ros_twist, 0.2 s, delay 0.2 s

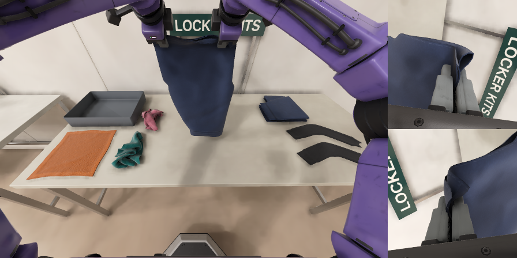R 637 -93 1322, 77 -1 -64, -64 1 -77, 8. L 638 100 1323, 77 -2 -64, 64 -1 77, 8. Base. Head 0 46. Camera 131 0 1431, 70 0 -72, 0 -100 0

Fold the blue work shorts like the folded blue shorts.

right_twist: {linear: {x: 0.000, y: 0.000, z: 0.000}, angular: {x: 0.00, y: 0.00, z: 0.00}}
right_gripper: {position: 0.004}
left_twist: {linear: {x: 0.000, y: 0.000, z: 0.000}, angular: {x: 0.00, y: 0.00, z: 0.00}}
left_gripper: {position: 0.005}
cmd_vel: {linear: {x: 0.143, y: 0.000}, angular: {z: -0.01}}
head: {pan: 0.00, tilt: 0.00}
